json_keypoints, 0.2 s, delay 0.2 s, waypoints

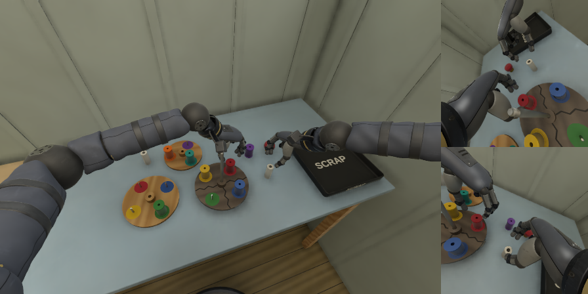R 545 -180 114, -9 29 -95, 96 28 0, 42, tips 15 18 125, 23 75 126, 7 76 126, -10 41 65, -21 39 60. L 554 -36 115, -1 0 -100, -48 87 1, 44, tips 15 -17 124, 24 -76 125, 6 -76 125, -10 -40 66, -21 -39 60. Base. Head 0 48. Camera 129 -1 629, 67 0 -74, 0 -100 0
{"right": {"points": [555.8, -215.5, 228.0, 515.3, -189.0, 113.9, 574.9, -171.5, 113.7], "thumb": [15.1, 18.1, 124.6], "index": [23.3, 74.9, 125.5], "middle": [6.8, 75.5, 125.7], "ring": [-9.7, 40.8, 65.4], "little": [-21.5, 39.2, 59.8]}, "left": {"points": [554.7, -36.2, 235.2, 538.6, -7.8, 115.4, 569.5, -63.6, 115.0], "thumb": [15.2, -17.5, 124.5], "index": [24.0, -76.3, 125.4], "middle": [6.3, -76.3, 125.1], "ring": [-9.8, -40.0, 65.6], "little": [-21.1, -38.8, 59.7]}, "base": [0.0, 0.0, 0.000], "head": [-0.001, 0.837]}

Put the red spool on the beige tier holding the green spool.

{"right": {"points": [555.0, -214.8, 227.9, 514.9, -188.2, 113.7, 574.3, -170.6, 113.8], "thumb": [15.2, 18.1, 124.6], "index": [23.3, 75.0, 125.5], "middle": [6.7, 75.6, 125.7], "ring": [-9.8, 40.8, 65.0], "little": [-20.7, 39.0, 59.4]}, "left": {"points": [552.8, -35.1, 190.2, 537.6, -7.9, 70.0, 568.6, -63.6, 70.4], "thumb": [15.3, -16.6, 124.5], "ring": [-9.8, -40.1, 65.6], "little": [-20.8, -38.7, 59.8]}}
